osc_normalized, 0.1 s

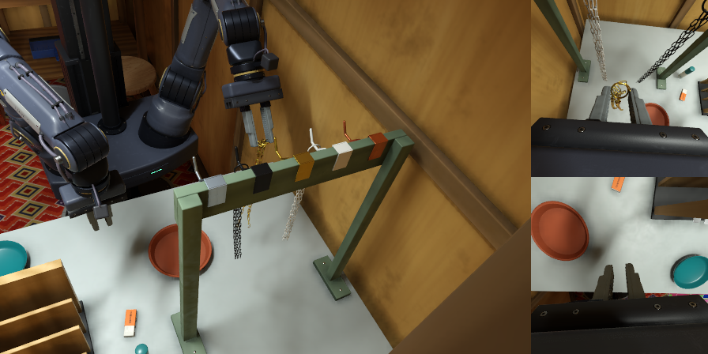R 465 -169 201, 0 0 -100, 0 -100 0, 17. L 540 158 380, 66 -7 -75, -10 -99 0, 26. Camera 1031 -244 973, -50 44 -74, 53 84 14

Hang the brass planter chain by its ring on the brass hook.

[0.000, 0.000, 0.000, 0.000, 0.000, 0.000, 0.69, 0.067, -0.046, 0.155, -0.001, -0.068, -0.006, 0.64]
